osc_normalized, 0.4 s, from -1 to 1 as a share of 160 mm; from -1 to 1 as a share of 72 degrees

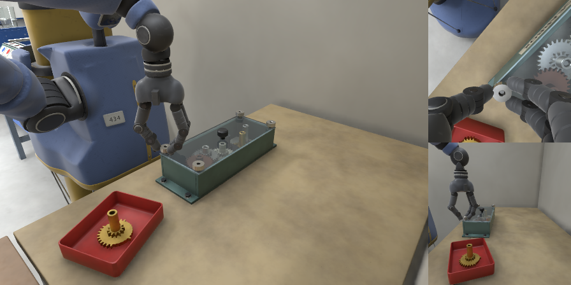R 476 -103 923, 0 -1 -100, 77 63 -1, 17, tips 0 -20 177, 15 20 178, -15 19 178. Base. Camera 1000 -501 1283, -58 65 -48, 74 67 0

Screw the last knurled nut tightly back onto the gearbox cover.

[-0.003, 0.002, 0.006, 0.004, 0.002, 0.061, 0.73, 0.000, -0.085, 0.027, 0.000, 0.068, 0.019, 0.000, 0.064, 0.016, 0.000, 0.000, 0.000]
